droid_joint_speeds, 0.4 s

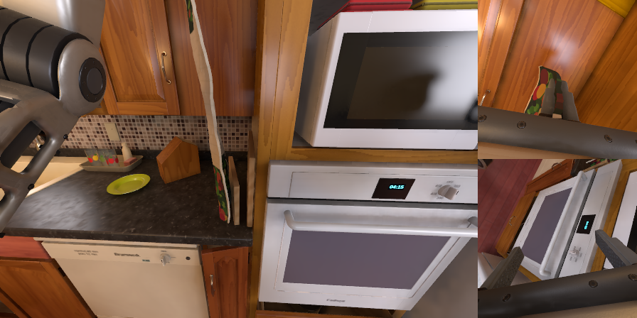R joints 151 87 -112 66 -55 114 -147, 341 -515 1245, 34 62 -71, 42 57 71, 110. L joints 123 8 -27 55 13 -79 -150, 550 200 1669, 99 11 11, 8 -97 21, 3. Torso joints 446. Head 10 24. Camera 131 16 1354, 90 16 -41, 17 -98 0

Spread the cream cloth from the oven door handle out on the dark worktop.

[0.00, 0.00, 0.00, 0.00, 0.00, 0.00, 0.00, 0.00, 0.00, 0.00, 0.00, 0.00, 0.00, 0.00, 0.00, 0.99, 0.000, 0.06, 0.03]
